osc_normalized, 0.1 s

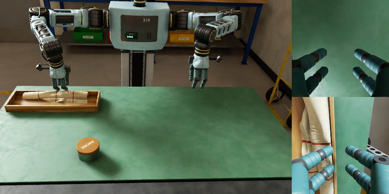R 395 -366 61, -26 0 -97, -97 -1 26, 19, tips 18 -19 130, 19 16 129, -19 17 130, -19 -17 130. L 482 249 142, 0 0 -100, 100 -1 0, 44, tips 18 30 131, 19 -30 131, -19 -30 131, -19 31 131. Base. Camera 1448 -41 706, -83 6 -56, 4 100 4

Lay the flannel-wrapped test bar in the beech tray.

[0.039, 0.001, 0.004, 0.000, 0.000, 0.000, 0.53, 0.000, -0.037, 0.010, 0.000, 0.060, 0.012, 0.000, 0.061, 0.015, 0.000, -0.058, 0.014, 0.000, 0.000, 0.000, 0.000, 0.000, 0.000, 0.21, 0.000, 0.000, 0.000, 0.000, 0.000, 0.000, 0.000, 0.000, 0.000, 0.000, 0.000, 0.000, 0.000, 0.000, 0.000]
